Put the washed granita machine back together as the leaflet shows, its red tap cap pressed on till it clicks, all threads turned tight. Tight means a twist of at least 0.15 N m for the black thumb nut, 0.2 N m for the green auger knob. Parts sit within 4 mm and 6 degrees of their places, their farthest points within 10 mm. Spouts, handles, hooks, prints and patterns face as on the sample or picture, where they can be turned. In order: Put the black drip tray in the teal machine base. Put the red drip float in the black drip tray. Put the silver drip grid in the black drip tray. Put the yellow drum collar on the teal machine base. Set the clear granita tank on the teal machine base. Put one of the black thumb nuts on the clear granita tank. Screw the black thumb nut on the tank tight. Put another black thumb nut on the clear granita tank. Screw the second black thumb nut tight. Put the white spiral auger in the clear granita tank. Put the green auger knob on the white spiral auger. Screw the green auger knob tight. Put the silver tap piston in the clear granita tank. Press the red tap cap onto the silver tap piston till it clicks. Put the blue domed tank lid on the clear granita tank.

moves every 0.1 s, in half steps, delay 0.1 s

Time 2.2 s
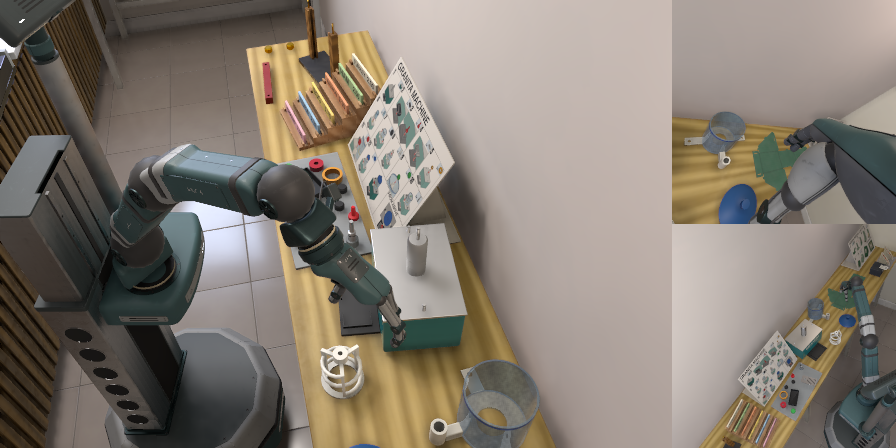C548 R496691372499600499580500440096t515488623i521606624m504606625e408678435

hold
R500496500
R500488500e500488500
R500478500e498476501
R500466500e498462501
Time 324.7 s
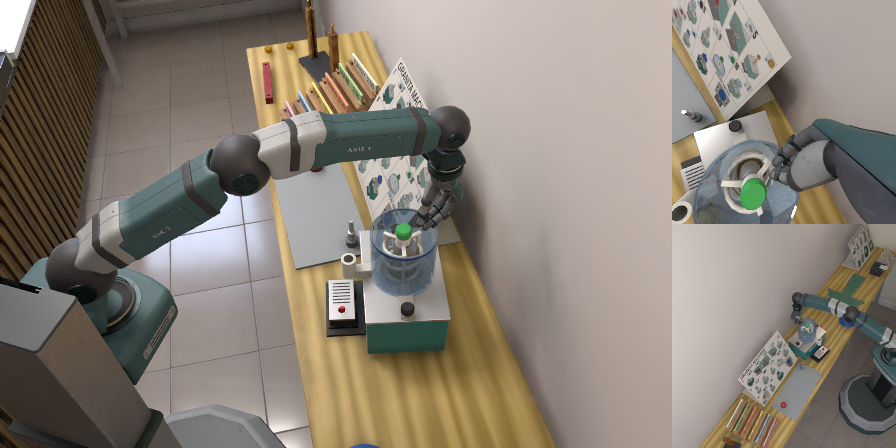C548 R528724448447582478576558531000t516543624i523558625m506550625e449660424

R499504477500616504500
R494502476501616502500
R488502477500616500500m500500499
R483502481500616500500m501499499
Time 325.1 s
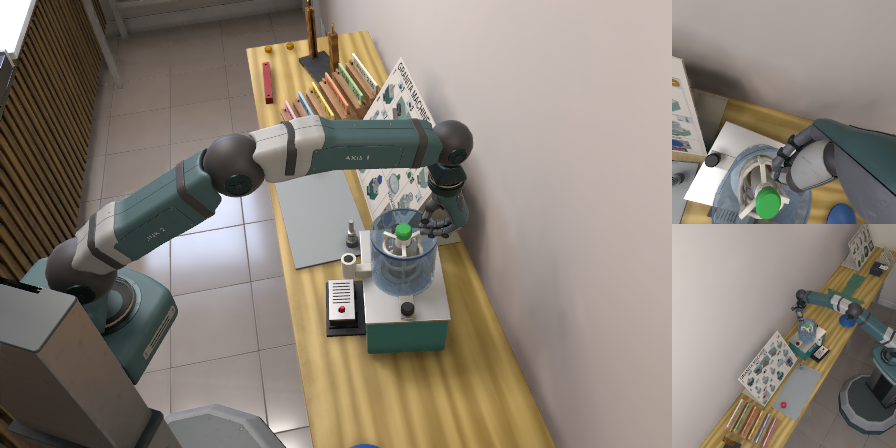C548 R528724445449580531569560460000t516543623i523556624m505551625e445652419

R480502484501616502500t499502500
R478500490501616502500
R478498494500614500500
R478498499500608500500
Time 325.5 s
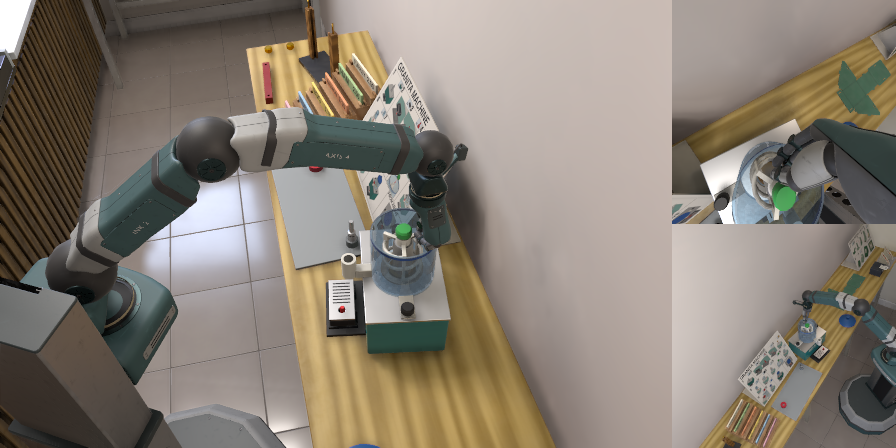C548 R526724443482580557525560424000t516543624i523558624m507551625e440644417

R479500502500596500500
R486502504501560502500
hold
R493502505499504503500m499497499
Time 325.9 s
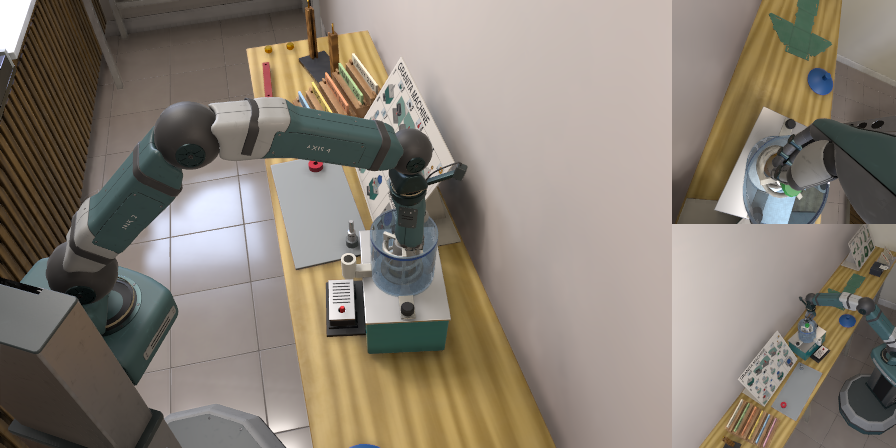C548 R524724442521579557474561425000t516544624i523558624m507552625e434638417

hold
hold
R494500507500498500500
R494496507t499498500m499500499
R494488507500496500500t499485501i501510501m500512500
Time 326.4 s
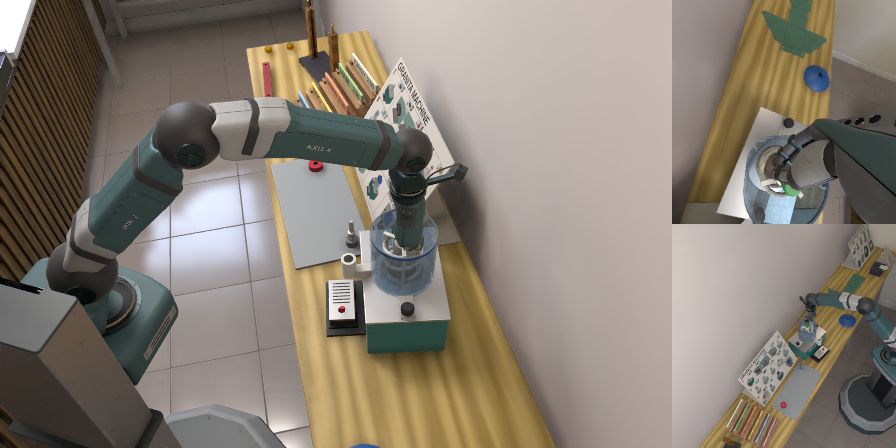C548 R524724442522580557472561425000t516544624i523558624m507553626e434638417

R494476507500492500500t499478501i501515501m501520501
R495456504500478496500t499479500m500518499
R499442503501462491500i500508500m499513498
R503438501499440483500m498506497
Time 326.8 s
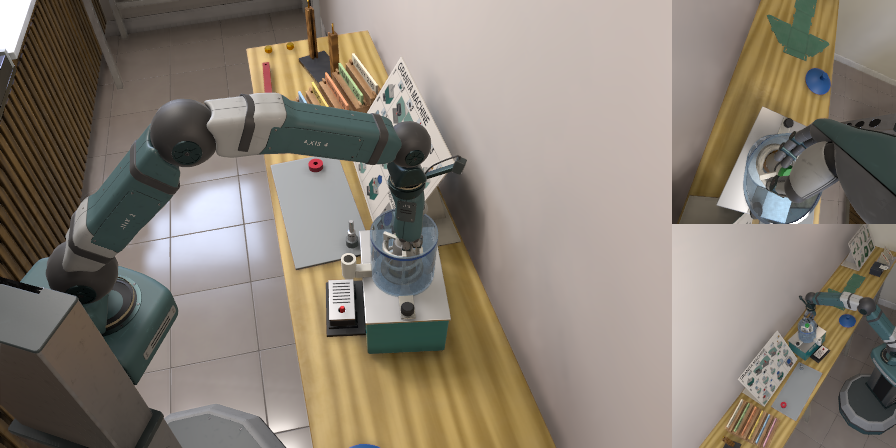C548 R523719443519579558478561424030t515526625i524570625m508572627e432636417

R507444501497424477500m499501499
R508456503493412475500m500498500
R508466503488408472500m500497501
R507476506486406471500m500498501
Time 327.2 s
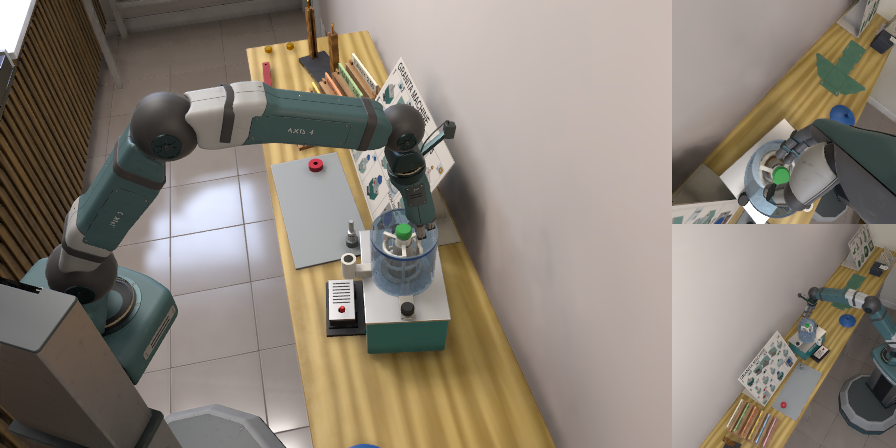C548 R524707444496580560535558426039t515521624i524573625m506575625e426631415

R506482508480406469500
R503490512476408469500m500499500
R502498514473408468500
R500506515469410468500
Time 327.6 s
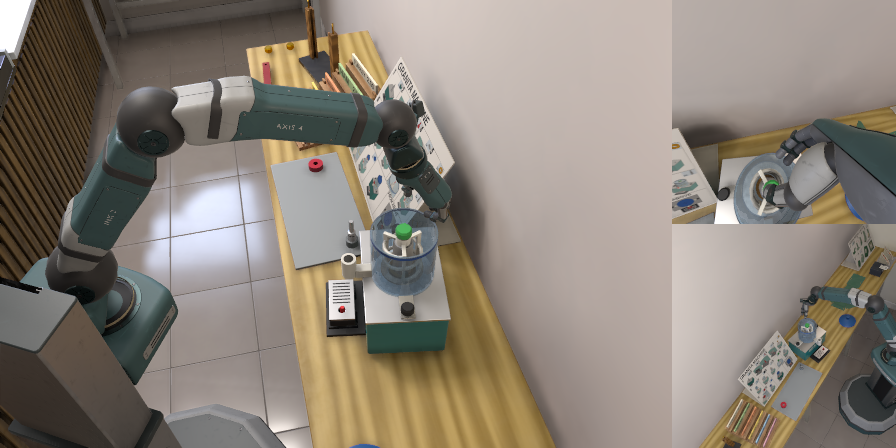C548 R524704444481588543580539455038t515521624i524573625m506574625e424629414

R497512514466412467500
R495522513464416467500
R495530513462418466500
R496540510460424467500
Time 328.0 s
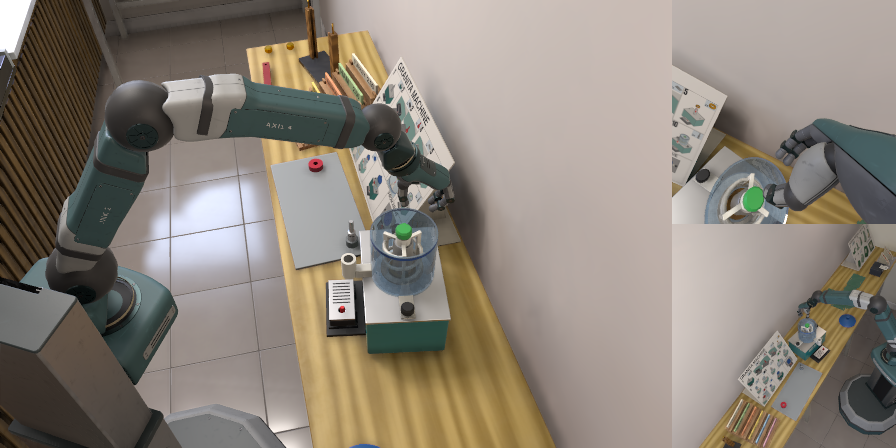C548 R524707445487599509599513507038t515521624i524573625m506573625e420627415

R494550511461430469500
R493558509467444475500
R494560507474458481500
R497552503484476487500
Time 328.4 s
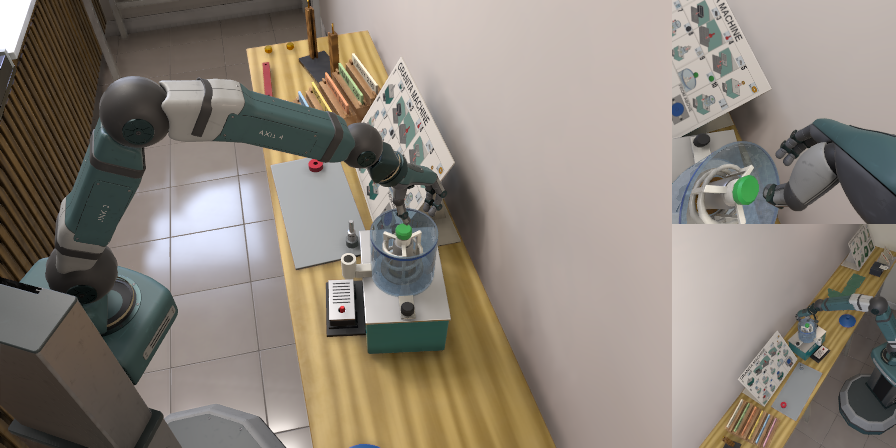C548 R524717446511598481585500552038t515521624i524573625m506573625e419626417

R499536503493490494500t500504500i500495500m500495500
R498532501
R503524503m500495500
Rt506503501i500495500m500495500
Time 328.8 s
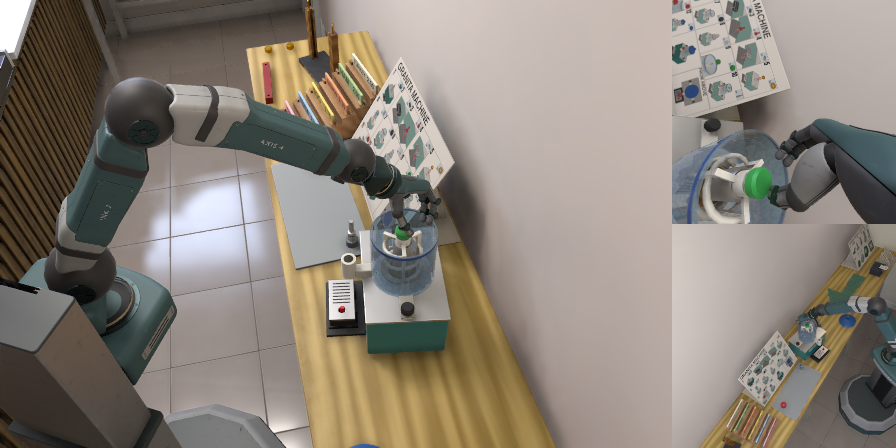C548 R525724446519595476579500562031t509523623i524569625m506569625e421627418

Rt506503501i500495500m500495500
Rt507503501m500495500
Rt507504501i500495500m500495500
Rt507505501i500495500m500495500
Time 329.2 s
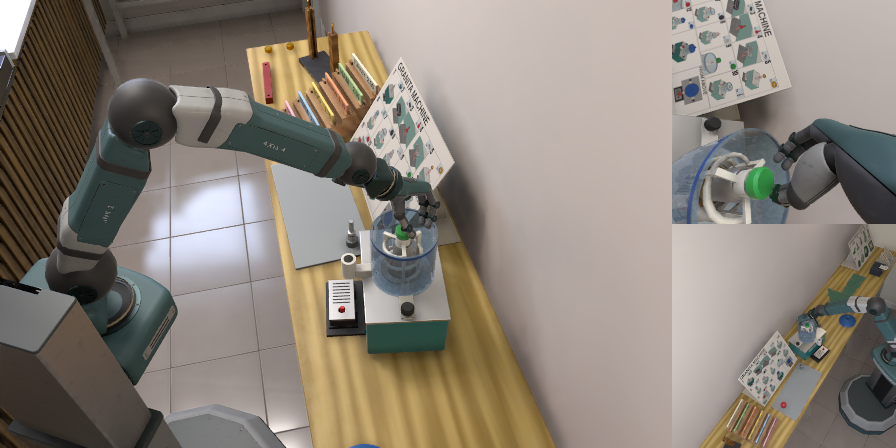C548 R524724446519595476578500562025t508525624i524564625m506564625e421628418

Rt507505501i500495500m500495500
Rt507505501i500495500m500495500
Rt507505501i500495500m500495500
Rt507505501i500495500m500495500
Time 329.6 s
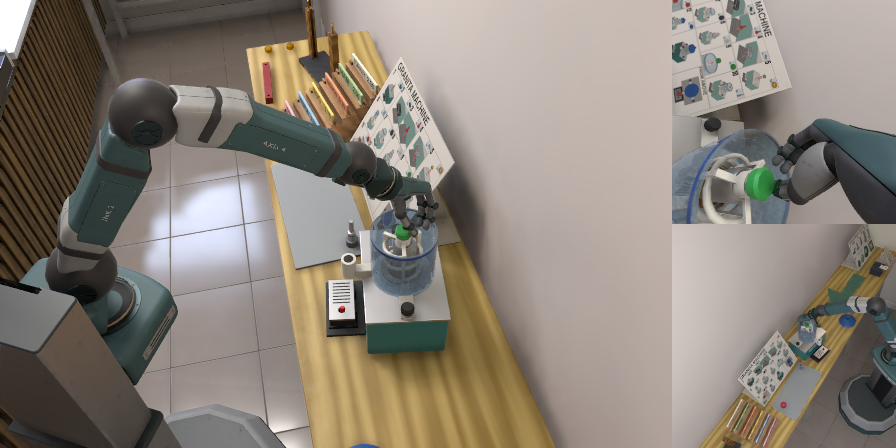C548 R524724446520595476578500562013t508531624i524559625m506559625e421628418

Rt506505501i500495500m500495500
Rt506505501i500495500m500495500
Rt505505501i500496500
Rt505502500i500499499m500499499
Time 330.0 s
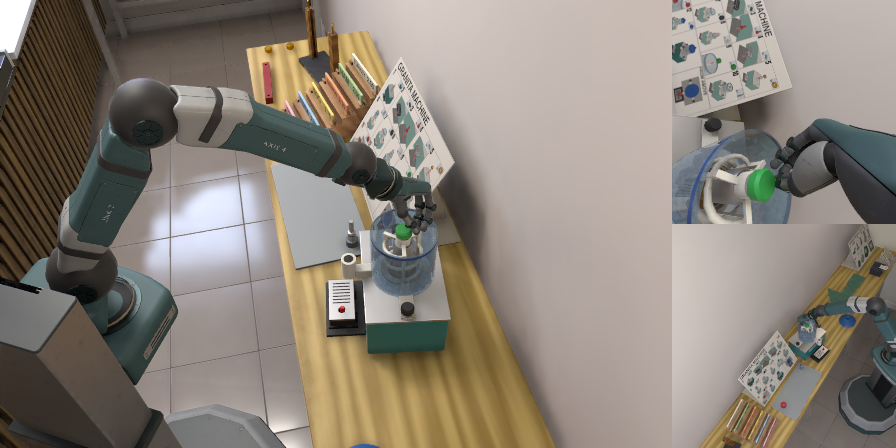C548 R524724447519595476578500562000t510539624i524553626m506553626e421628418

Rt505511497i498493498m499493497
Rt507523490i496488495m499487493
R499502498506510504500t508532483i495484493m498482490
R501500497513520510500t505523489i497490495m498486492
